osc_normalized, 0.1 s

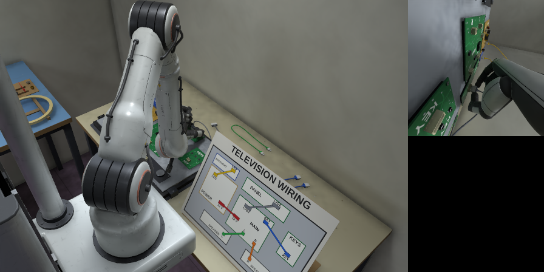R 534 349 57, 88 5 -48, -5 100 2, 8, tips 25 46 155, 25 86 157, 9 65 89, -14 61 79, -32 60 72. Base. Camera -111 -494 967, 47 58 -67, 78 -63 0

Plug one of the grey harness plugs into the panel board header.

[-0.001, -0.002, -0.008, 0.000, 0.000, 0.000, 1.00, 0.000, 0.000, 0.000, 0.000, 0.000, 0.000, 0.000, 0.000, 0.000, 0.000, 0.000, 0.000, 0.000, 0.000, 0.000, 0.000, 0.000, 0.000]
